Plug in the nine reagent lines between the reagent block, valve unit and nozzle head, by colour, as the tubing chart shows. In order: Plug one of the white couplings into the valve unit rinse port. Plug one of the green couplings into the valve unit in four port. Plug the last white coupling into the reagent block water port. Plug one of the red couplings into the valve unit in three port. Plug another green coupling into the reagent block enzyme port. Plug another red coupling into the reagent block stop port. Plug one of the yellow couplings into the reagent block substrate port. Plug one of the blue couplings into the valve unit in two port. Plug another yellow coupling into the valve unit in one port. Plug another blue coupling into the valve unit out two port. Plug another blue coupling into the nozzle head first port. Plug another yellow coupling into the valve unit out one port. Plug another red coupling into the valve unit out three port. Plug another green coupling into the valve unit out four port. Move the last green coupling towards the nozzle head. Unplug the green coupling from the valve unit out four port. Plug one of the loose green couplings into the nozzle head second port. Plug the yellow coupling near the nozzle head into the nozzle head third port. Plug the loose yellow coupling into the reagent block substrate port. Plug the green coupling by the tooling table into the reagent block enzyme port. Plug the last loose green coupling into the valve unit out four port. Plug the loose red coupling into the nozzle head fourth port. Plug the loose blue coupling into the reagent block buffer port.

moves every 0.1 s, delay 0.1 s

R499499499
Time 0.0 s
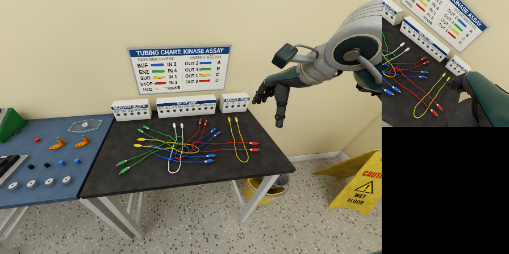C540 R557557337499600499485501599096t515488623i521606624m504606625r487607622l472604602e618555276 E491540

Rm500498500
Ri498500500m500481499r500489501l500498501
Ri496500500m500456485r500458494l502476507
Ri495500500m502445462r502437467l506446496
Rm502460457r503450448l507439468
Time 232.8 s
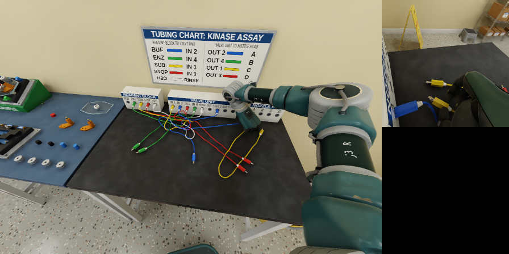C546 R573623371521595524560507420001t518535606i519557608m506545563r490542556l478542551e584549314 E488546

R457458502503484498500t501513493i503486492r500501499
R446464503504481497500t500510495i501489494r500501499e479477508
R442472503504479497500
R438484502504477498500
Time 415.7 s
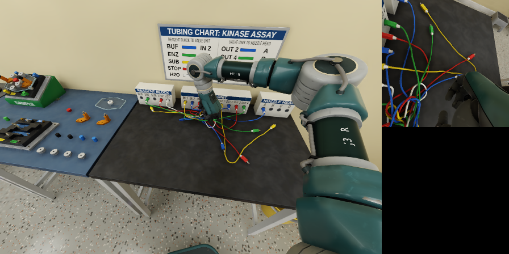C546 R513607370472593525574537444010t518529606i518565608m506544574r490540566l479539559e567540320 E488546

R454527493497503505500e469515511
R461526493497503504500e472517509
R471521494498503503500e479515506
R479515496499502503500e485511504
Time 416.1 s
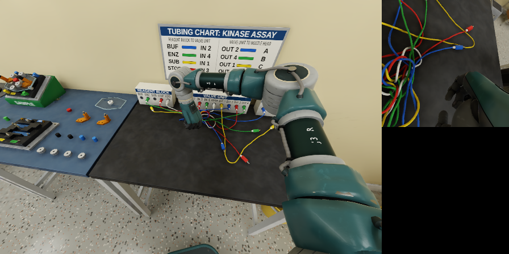C546 R496618367469592522569538439010t518529606i518565608m506544574r490540566l479539559e556546324 E488546

R489507498
R496502498
hold
hold
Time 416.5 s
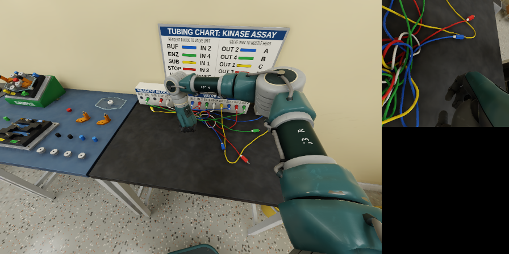C546 R494620367467592522568539439010t518529606i518565608m506544574r490540566l479539559e554547325 E488546

R509497498503500497500
R518495498506501494500
R525495497508501493500
R527496496509501492500
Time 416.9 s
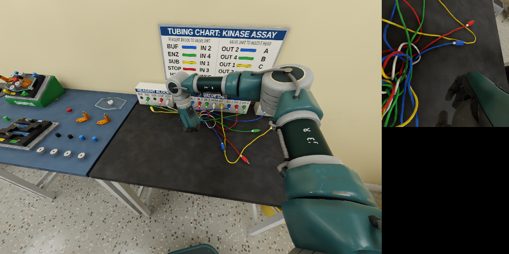C546 R501619367473592529570539441010t518529606i518565608m506544574r490540566l479539559e559545324 E488546

R527500496509501492500
R526503497509501492500
R522505497507501493500
R518504497506501495500
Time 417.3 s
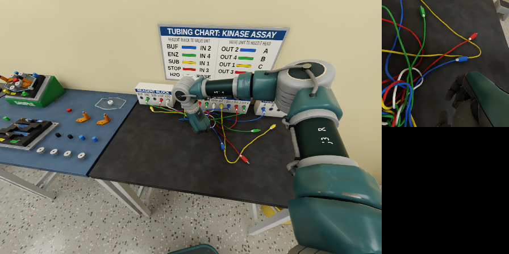C546 R512620366484590541574538445010t518529606i518565608m506544574r490540566l479539559e565542322 E488546

R509502498
R503500499501500499500
hold
hold
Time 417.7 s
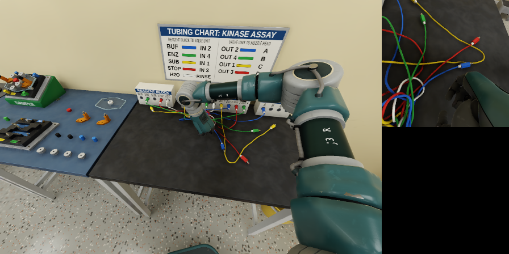C546 R515620366486589543575538446010t518529606i518565608m506544574r490540566l479539559e567542321 E488546

R508492499499504498500
R520484500498510496500
R533477501497516495500
R543476501496520494500e512490494
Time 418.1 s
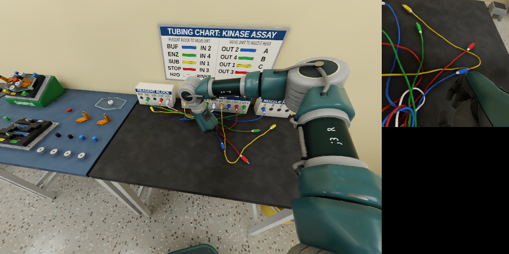C546 R523615367496591542569533435010t518529606i518565608m506544574r490540566l479539559e570540320 E488546

R551481502494524493500
R555489503492526493500
R557500503491527493500
R556510503491527494500
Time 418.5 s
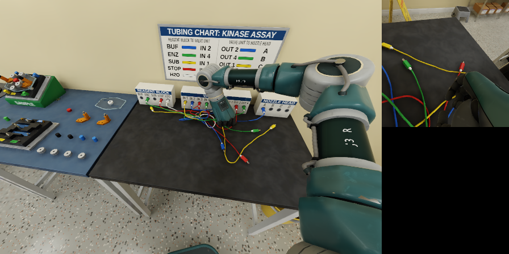C546 R547610368518594529542519411010t518529606i518565608m506544574r490540566l479539559e576540317 E488546

R550518503492524495500
R543522502493520496500
R531520500495515498500
R520515500497510499500
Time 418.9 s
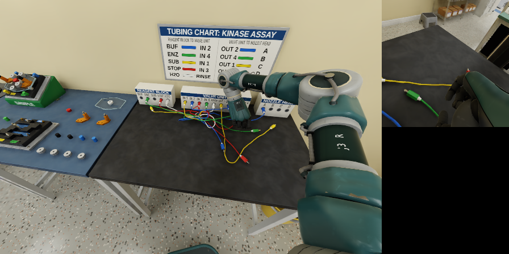C546 R566619368529595511514508401010t518529606i518565608m506544574r490540566l479539559e577547318 E488546

R509508499
R502502499500501499500
hold
hold
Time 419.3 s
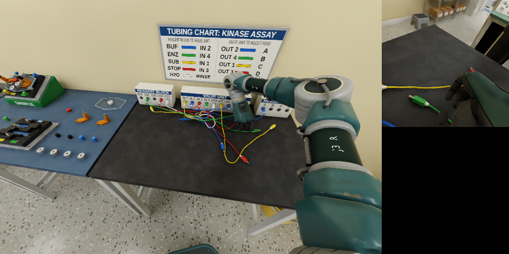C546 R569621368530595509510506401010t518529606i518565608m506544574r490540566l479539559e576549318 E488546

R509503499
R519508500
R526512501
R525515501
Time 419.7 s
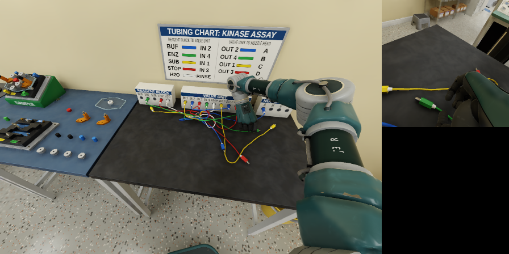C546 R576624369530595509510506401010t518529606i518565608m506544574r490540566l479539559e578551317 E488546

R516517500
R505516499
R499513499
R499509499
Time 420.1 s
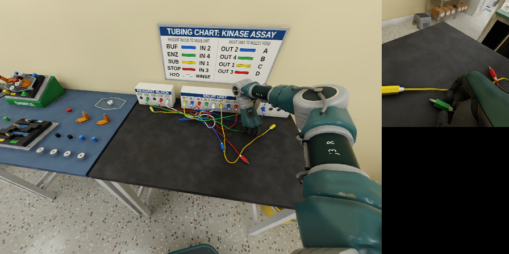C546 R580631369530595509510506401010t518529606i518565608m506544574r490540566l479539559e578555317 E488546

R499504498
hold
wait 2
R499502499t500504500i500496501
hold
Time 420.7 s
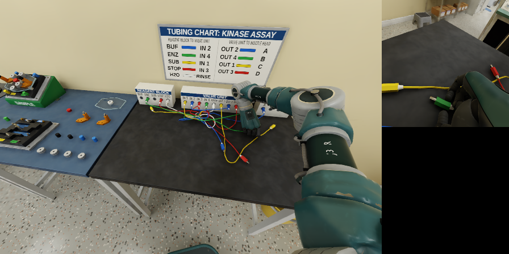C546 R580632369530595509510506401009t518529606i518564607m506544574r490540566l479539559e578556318 E488546

Rt500504500i500496501
Rt500503500i500496501
Rt500498500i500500501
Rt500505496i501494497m500500499r500500498l500500499
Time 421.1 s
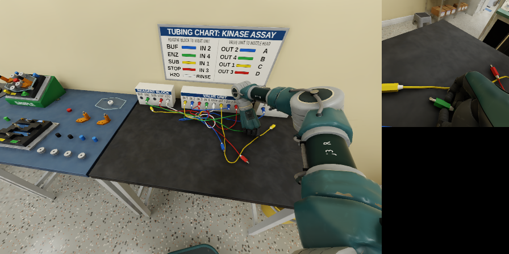C546 R580632369530595509510506401003t518533607i518560607m506543574r490540566l479539559e578556318 E488546

Rt502514492i503487492m500500497r500500497l500500497
R500502499t502519489i503483490
Rm500500497r500500497l501500497
Rt503519489i500484491m500500497r500500497
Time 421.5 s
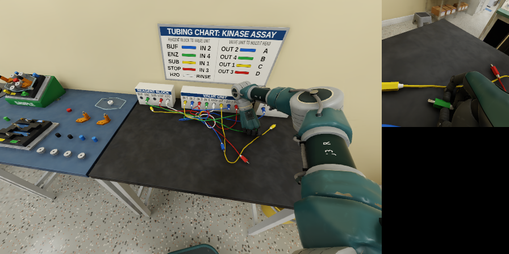C546 R580632369530595509510506401001t517535605i522557605m506544571r490540564l479539557e578556318 E488546

Rt503519490m500500497r500500497l501501498
Rm500500497r500500497l500500498
R498501498t503519489i504483490m500500497l500500498
R498497498m500500497r500500497l500500498
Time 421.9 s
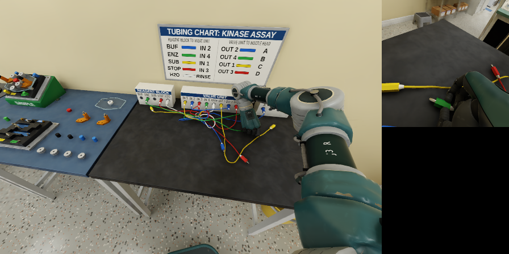C546 R580632370530595509510506401000t518535605i519558606m506544567r490540560l479540554e578556318 E488546

R499491499500501500500
R500487500500505500500t503518489m500500497l500501498
R501486502500510500500t502514492i502487493r499501498
R501488503500512500500t502509495i502491496m500501498l500501498
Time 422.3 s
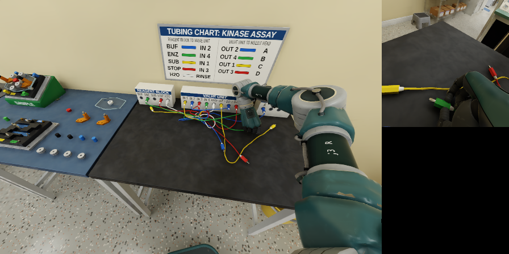C546 R580629370530595507505506400000t518535606i519557607m507544564r491540558l479541552e577555318 E488546

R501490503500511500500t501508496i500493497
R500493501500507500500m500501499r500502499l500501499
Rt502509495l500501500
hold
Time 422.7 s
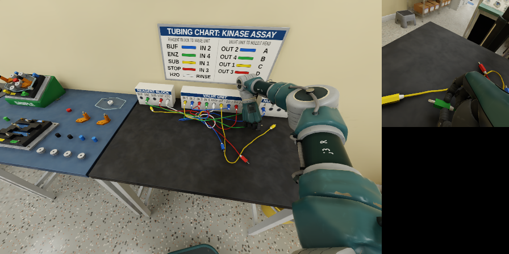C546 R581625371531595503492506400002t517534606i519557607m506545562r490542556l478542550e575556319 E488546

hold
hold
R501499498
R504499498
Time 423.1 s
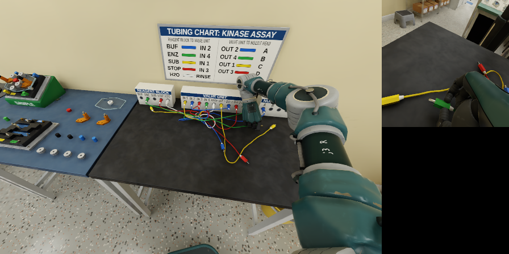C546 R581625371531595503492506400002t518534606i519558607m506545562r490543556l478542550e575556319 E488546

R505499498500501500500
R505499498
R505499497
R506499497
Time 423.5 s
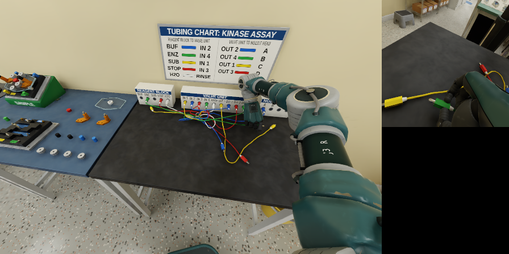C546 R583625371531595503491506401002t518534606i519558607m506545562r490543556l478542550e576556318 E488546

R506499498
R506499498
R506499497i501492496m500500501
R506499497t503511494i502490495
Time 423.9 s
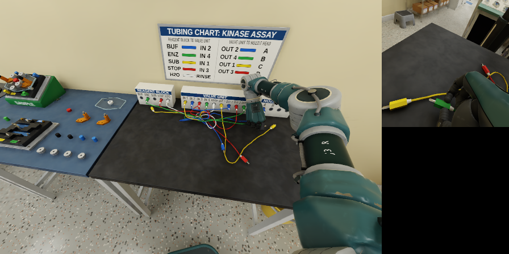C546 R586625371531595503491506401002t518534606i519558607m506545562r490543556l478542550e577556318 E488546

R499499498t503513493i503488494
Rt503515492i503487493
Ri499487492
Rt503517491i497486492
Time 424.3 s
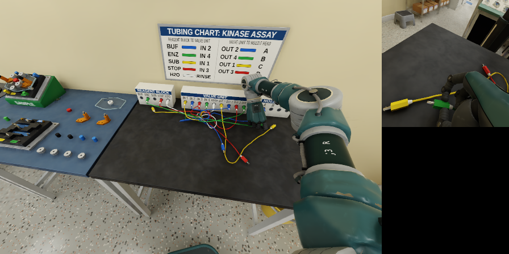C546 R586625371531595503491506401001t517534606i521557607m506545563r490543556l478542550e577556318 E488546

hold
hold
Rt504518490i501485491
Rt504519489i501484490
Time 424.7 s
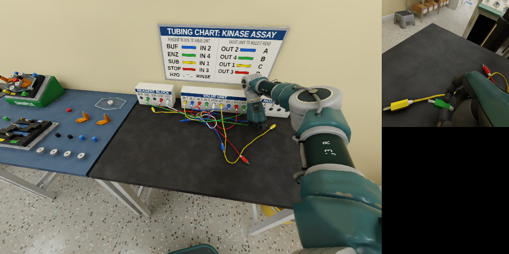C546 R586625371531595503491506401001t517534606i521557607m506545563r490543556l478542550e577556318 E488546

Rt504521487i502483489
Rt504522486i503482488
hold
hold
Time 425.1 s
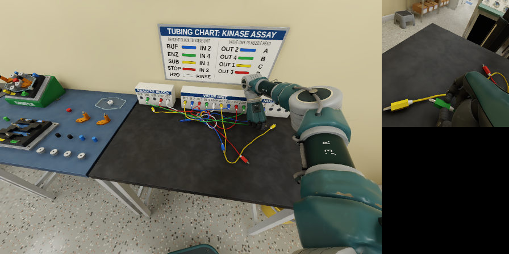C546 R586625371531595503491506401001t518535606i519557607m506545563r490543556l478542550e577556318 E488546

R501499498
R503499498501501499500
R505499498
R506499498
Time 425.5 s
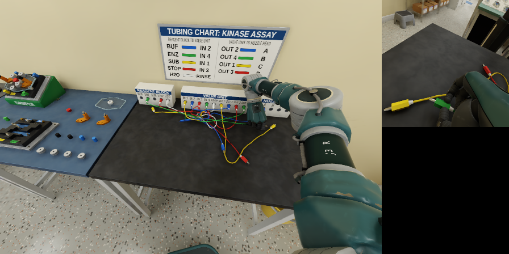C546 R587625371532595503491506401001t518535606i519557607m506545563r490543556l478542550e577556318 E488546

R507499497
R507500497
R507499497
R499499498
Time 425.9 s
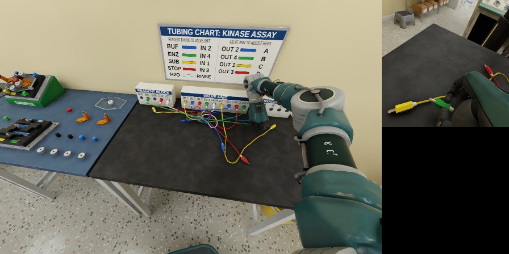C546 R589625370532595503491506401001t518535606i519557607m506545563r490543556l478542550e578556317 E488546

hold
hold
hold
hold
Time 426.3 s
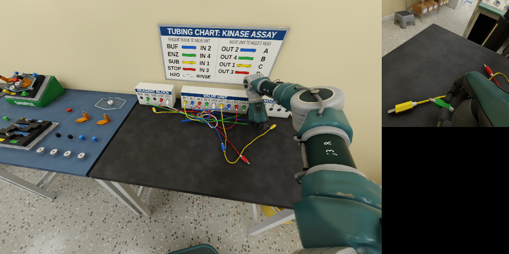C546 R588625370532595503491507401001t518535606i519557607m506545563r490543556l478542550e578556318 E488546

hold
hold
hold
hold
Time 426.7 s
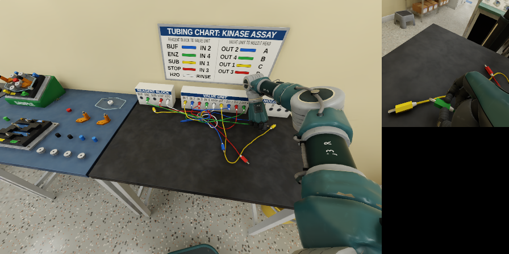C546 R588625370532595503491506401001t518535606i519557607m506545563r490543556l478542550e578556318 E488546

hold
hold
hold
hold
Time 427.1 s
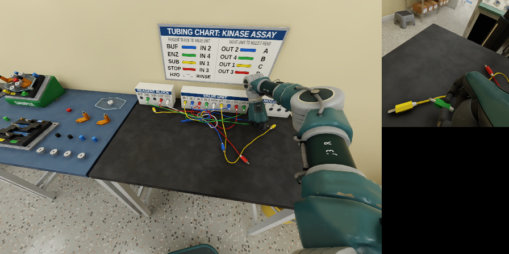C546 R588625370532595503491506401001t518535606i519557607m506545563r490543556l478542550e578556318 E488546

hold
hold
hold
hold
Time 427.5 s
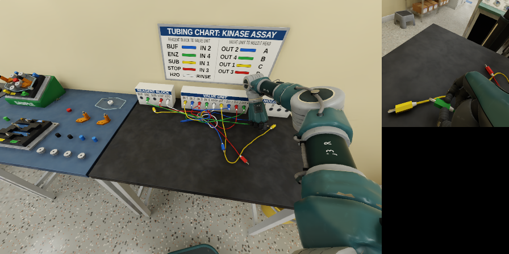C546 R588625370532595503491506401001t518535606i519557607m506545563r490543556l478542550e578556318 E488546

hold
hold
hold
hold
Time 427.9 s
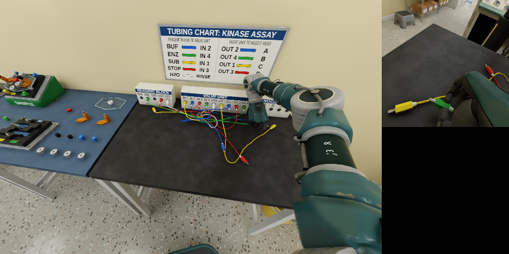C546 R588625370532595503491506401001t518535606i519557607m506545563r490543556l478542550e578556318 E488546

hold
hold
hold
hold
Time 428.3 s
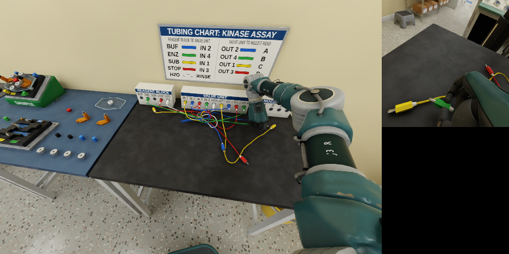C546 R588625370532595503491506401001t518535606i519557607m506545563r490543556l478542550e578556318 E488546

hold
hold
hold
hold
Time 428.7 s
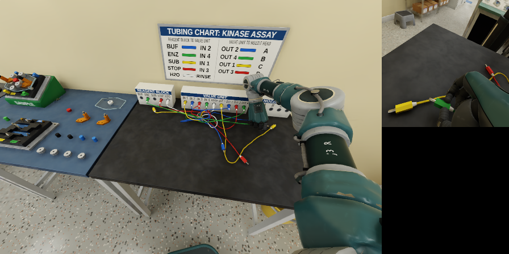C546 R588625370532595503491506401001t518535606i519557607m506545563r490543556l478542550e578556318 E488546

hold
hold
hold
hold
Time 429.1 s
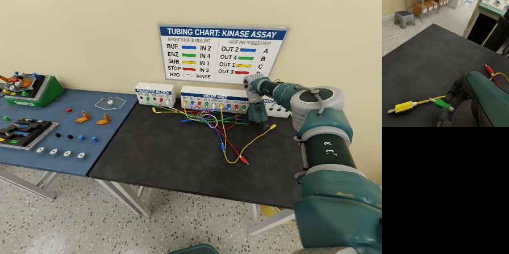C546 R588625370532595503491506401001t518535606i519557607m506545563r490543556l478542550e578556318 E488546

hold
hold
hold
hold
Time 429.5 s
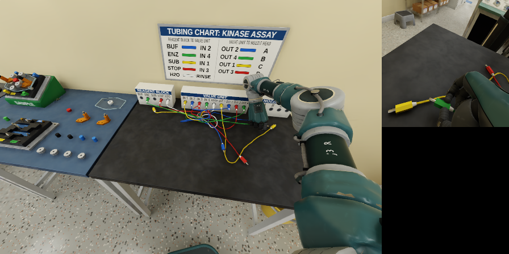C546 R588625370532595503491506401001t518535606i519557607m506545563r490543556l478542550e578556318 E488546

hold
hold
hold
hold
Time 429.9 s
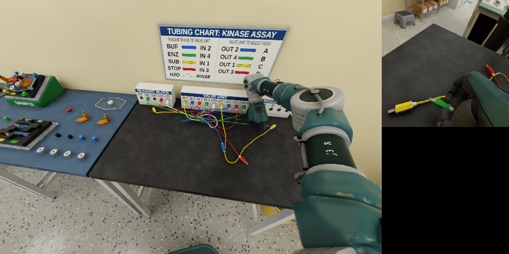C546 R588625370532595503491506401001t518535606i519557607m506545563r490543556l478542550e578556318 E488546

hold
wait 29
R492497495500506500500
R483493492500512501500
R477492484500516501500
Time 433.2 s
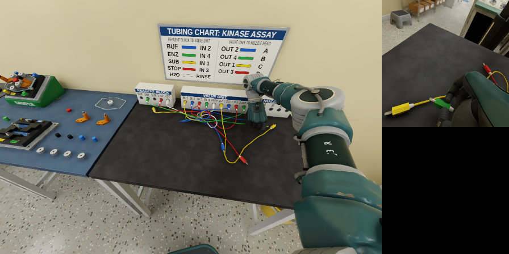C546 R585624369532595500482506402001t519535606i519557607m506545563r490543556l478542550e578556317 E488546

R475492476500518500500
R476492466501519500500
R476493460501520501500
R475494457500521501500
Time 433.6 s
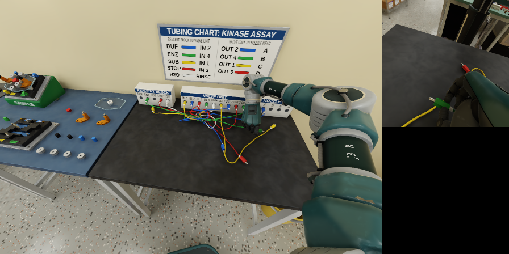C546 R575622356531595493457507410001t519535606i519557607m506545563r490543556l478542550e590552310 E488546

R472495459499521501500
R468496462500521501500
R465498464500522501500
R464499465500522501500e517499483
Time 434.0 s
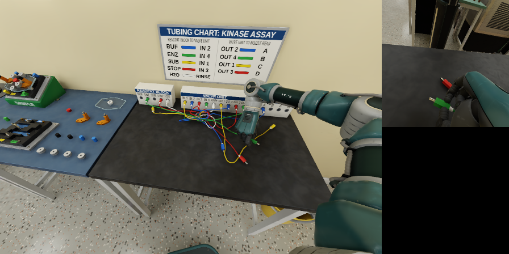C546 R562620340527595484432507427001t519535606i519557607m506545563r490543556l478542550e601552301 E488546

R464499467500521501500e515499484
R469499472500518501500e512501487
R477499478499514501500e508501491
R487499488
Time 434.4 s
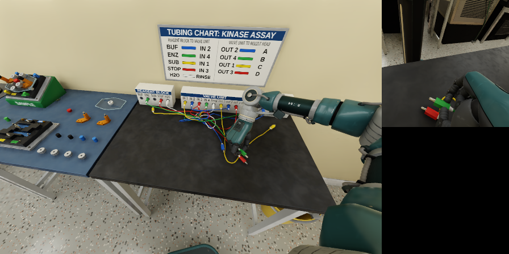C546 R550621329522595477415507447001t519535606i519557607m506545563r490543556l478542550e606552296 E488546

Rt503520488i504484490
Rt502515491i502487493m500500499r500501499
Rt502511495i502491496m500501498
R499500498t501510495i501492496m500500499
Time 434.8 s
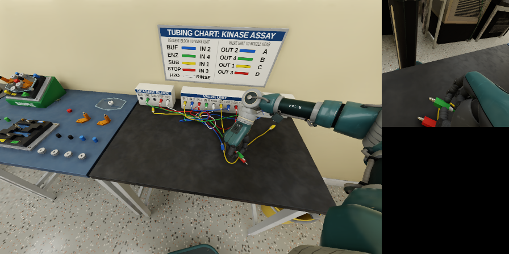C546 R549621328521595476414506449002t519534606i521557607m506545562r490543555l478542550e606552295 E488546

R500500496
R502499494501501500500m500500501
R503499494
R503499494500500500500
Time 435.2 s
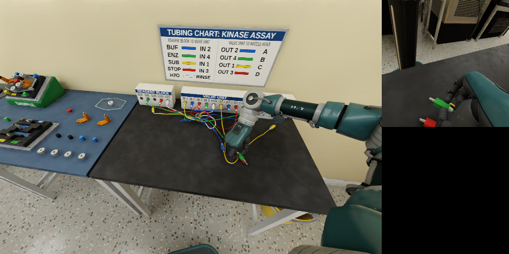C546 R550621327521595477414506449002t519534607i518557607m506545562r490543555l478542550e608552294 E488546

R502500494
R502500494
R502499494
R502499493
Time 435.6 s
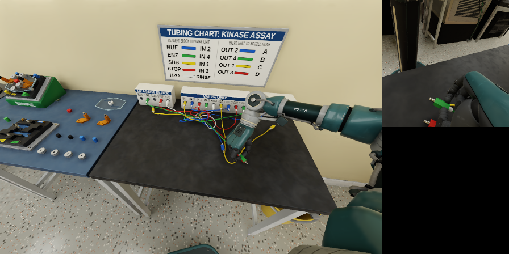C546 R551621324521595477414506449002t519534607i518557607m506545562r490543555l478542550e609552292 E488546

R502499493
R502499494
R502499494
R503500493
